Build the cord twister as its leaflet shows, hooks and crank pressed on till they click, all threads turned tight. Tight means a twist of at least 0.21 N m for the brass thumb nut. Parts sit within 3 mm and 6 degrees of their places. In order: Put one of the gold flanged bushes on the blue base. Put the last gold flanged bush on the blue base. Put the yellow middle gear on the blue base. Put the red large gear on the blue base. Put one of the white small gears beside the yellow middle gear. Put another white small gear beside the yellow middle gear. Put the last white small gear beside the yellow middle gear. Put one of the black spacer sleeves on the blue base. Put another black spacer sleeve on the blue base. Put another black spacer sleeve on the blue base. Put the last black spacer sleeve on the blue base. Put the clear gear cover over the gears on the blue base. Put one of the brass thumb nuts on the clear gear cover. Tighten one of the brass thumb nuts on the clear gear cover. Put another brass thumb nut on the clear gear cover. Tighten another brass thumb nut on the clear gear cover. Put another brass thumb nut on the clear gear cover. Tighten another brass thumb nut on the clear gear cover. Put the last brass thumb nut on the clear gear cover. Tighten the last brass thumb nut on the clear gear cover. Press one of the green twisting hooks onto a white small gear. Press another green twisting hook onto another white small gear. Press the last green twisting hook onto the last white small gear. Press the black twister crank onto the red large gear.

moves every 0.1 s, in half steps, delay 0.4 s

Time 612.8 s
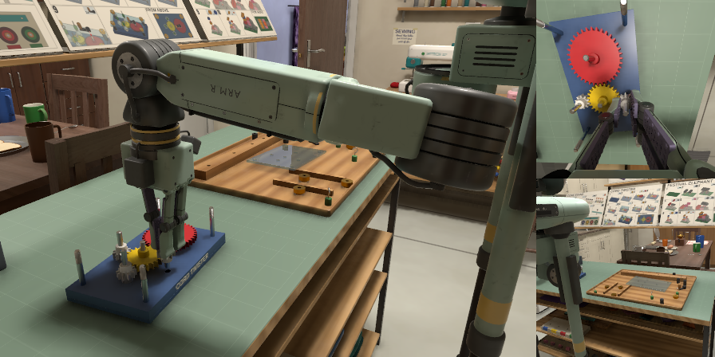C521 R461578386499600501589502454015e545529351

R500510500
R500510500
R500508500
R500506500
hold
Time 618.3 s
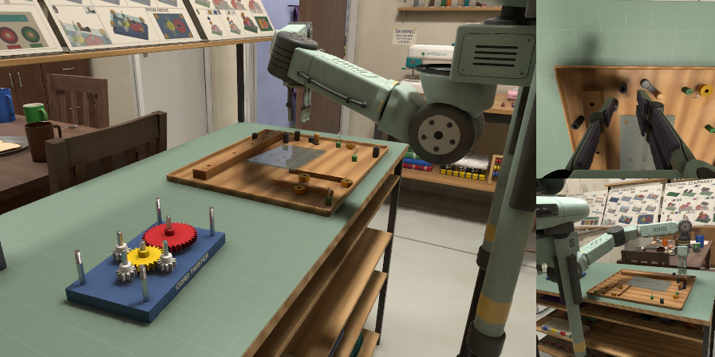C521 R523576580500600499588499453035e513523490

hold
hold
hold
R500516500500500500492
R498532499
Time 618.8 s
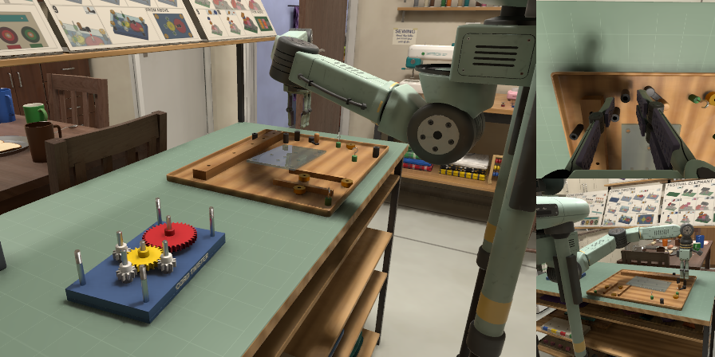C521 R523579581500600500588500453035e513525491

R498538499
R498530499
R500520500
R499514502
R500508500
R500504500
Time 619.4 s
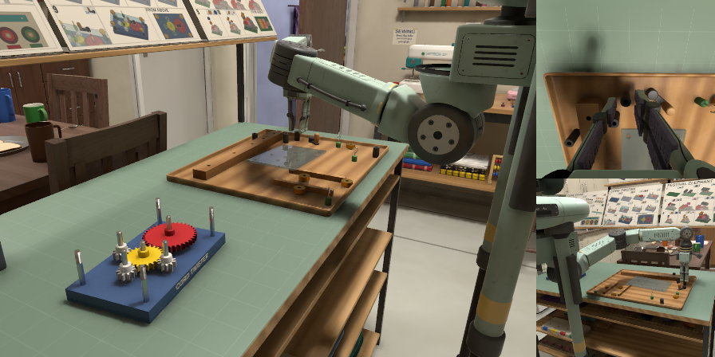C521 R523585580500600500588500453027e512528491

hold
R500500500500500500482
hold
hold
hold
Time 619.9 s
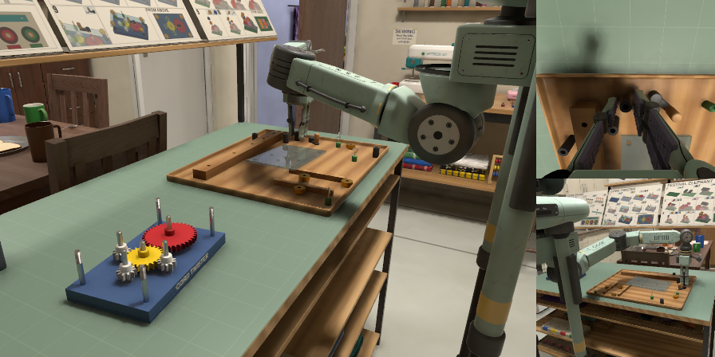C521 R523588581500600500588500453027e512529491

hold
hold
hold
hold
hold
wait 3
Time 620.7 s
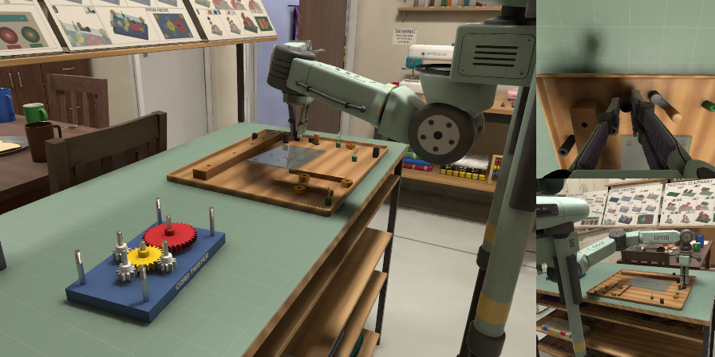C521 R523588581500600500588500453016e512529491

R497476490
R494452478
R487438452500498500500
R478444427
R473448414500496500500
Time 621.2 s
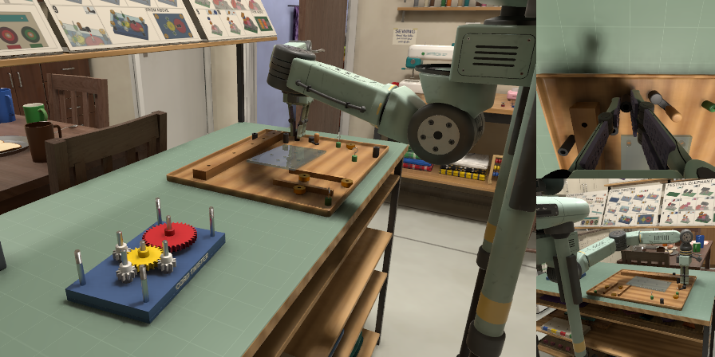C521 R523586580500600500588500453015e512528490

R472448408498496499500
R472448405
R469450406498498499500
R470454404498496499500
R470460401498496499500
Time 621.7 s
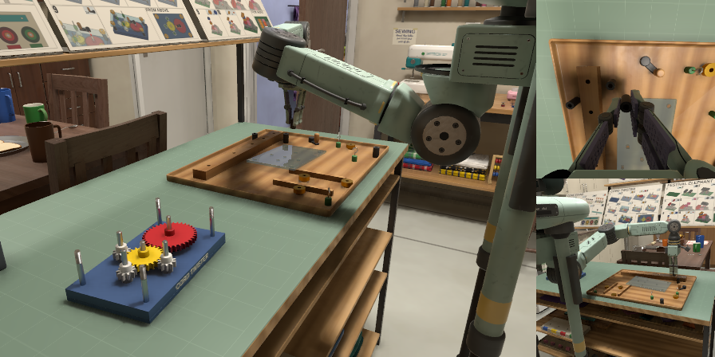C521 R517571561499600501590501455015e503518472

R470470401498496499500
R468478394498496499500
R468486394497496500500
R468492394496496499500
R468496397497496498500
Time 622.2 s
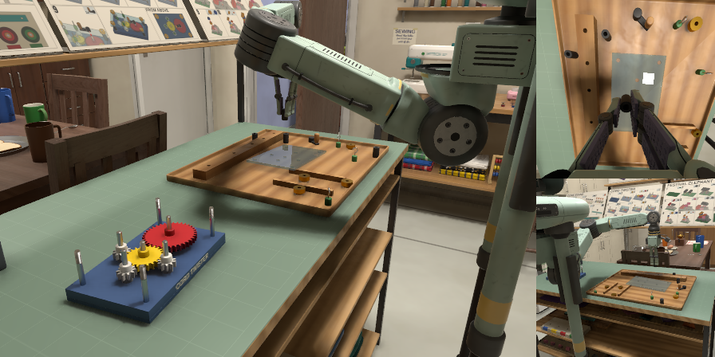C521 R509560536499600501591501458015e497511446

R468500394498496499500
R466500393498496499500
R468500394498496499500
R468502394498496499500
R469502396
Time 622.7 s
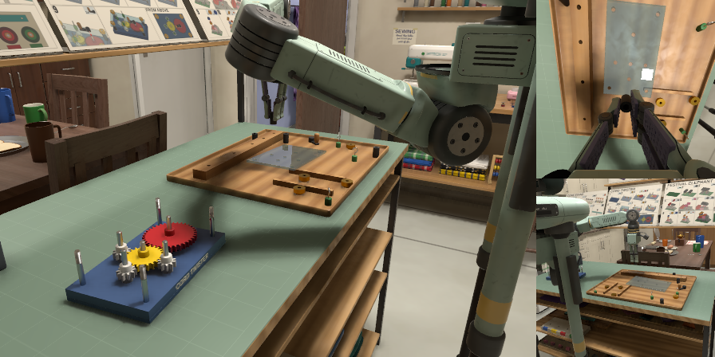C521 R501558508499600501592501461015e497512418

R468500394498496499500
R466500396
R466500396498496499500
R468500394e561494421
R468500394499496502500e567492423
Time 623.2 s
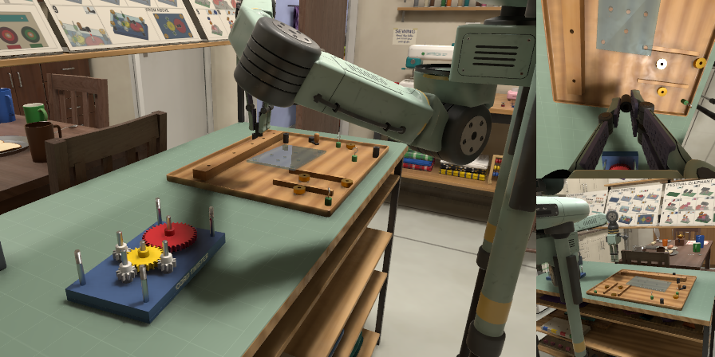C521 R492558480500600501594500465015e504517392

R469500396499496502500e558508434
R466502396500496500500e561504441
R468502394498496499500e567486448
R469498396497496500500
R468500394499496502500
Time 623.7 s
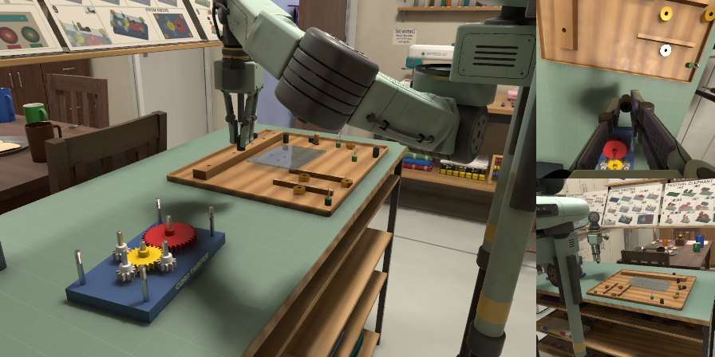C521 R484558452500600501595501468015e519520371

R468502397500496500500e554492469
R466502396498496499500e552484475
R468500394497496500500e543498477
R466504396499496502500e531514479
R468508394499496502500
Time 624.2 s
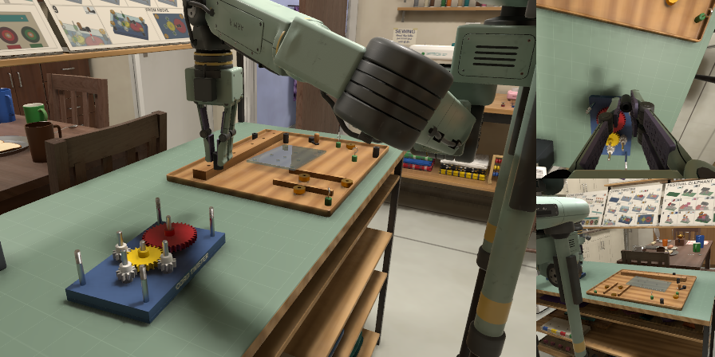C521 R475558424500600501596500471015e534520359

R469508396499496502500
R468508397e523490493
R468510397497496500500e518480499
R469508403499496502500e508492499
R471510412499496502500e500510497
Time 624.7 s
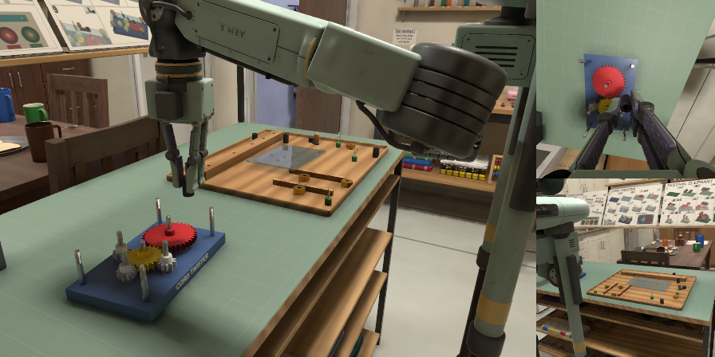C521 R466560393500600501597500475015e543522354

R478516430e495514496
R484524452
R491524475
R495520494500498500500
R498510499
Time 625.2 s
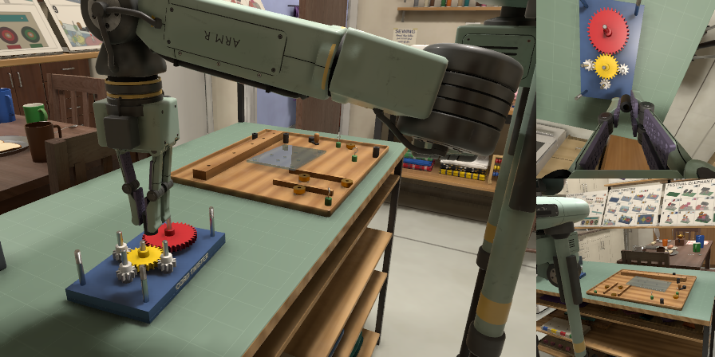C521 R459562371500600500597500477015e545521353

R500504500500500500500
hold
hold
hold
hold
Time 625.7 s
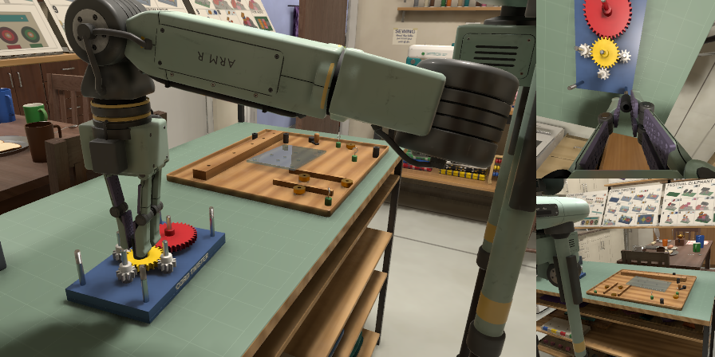C521 R458566368500600500597500478015e545524352

hold
R499502502
R500506500
R500510500
R500512500
R500512500
R500512500
R500510500
R500510500
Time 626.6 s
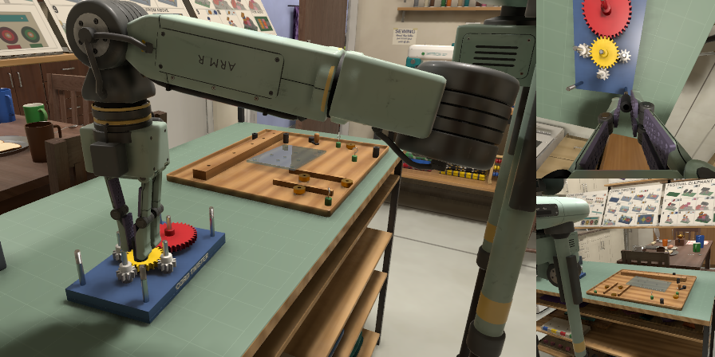C521 R458568368500600500597500478015e545524352

R500512500
R500512500
R500510500
R500510500
R500512500
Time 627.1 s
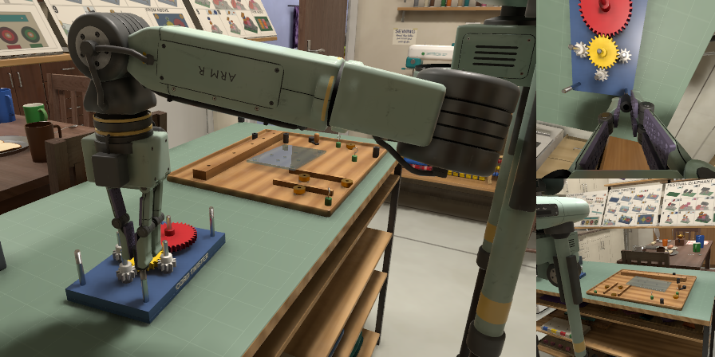C521 R458571368500600500597500478015e545526352

R500512500
R500512500
R500512500
R500512500
R500510500
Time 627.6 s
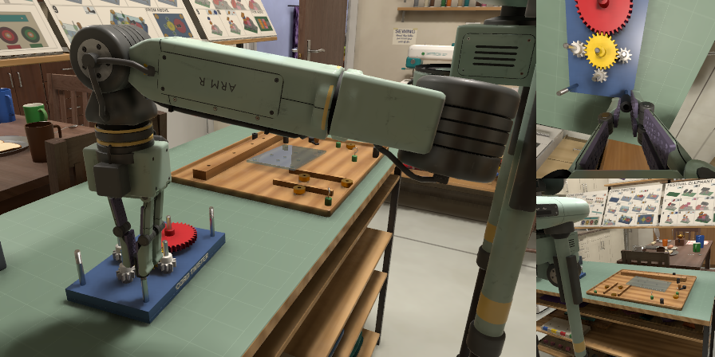C521 R458574368500600500597500478015e545527351

R500510500
R500510500
R500512500
R500512500
R500510500
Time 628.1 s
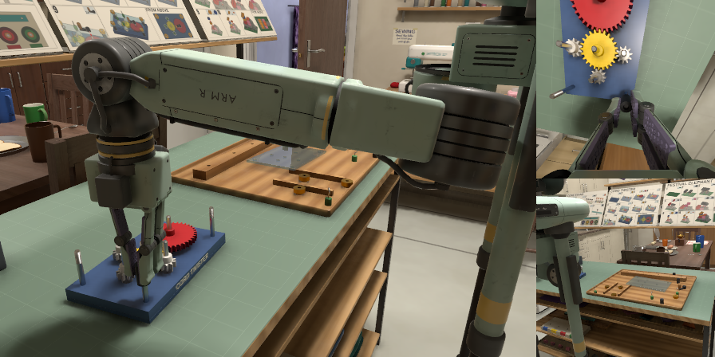C521 R458577368500600500597500478015e546529351

R500510500
R500512500
R500512500
R500512500
R500510500
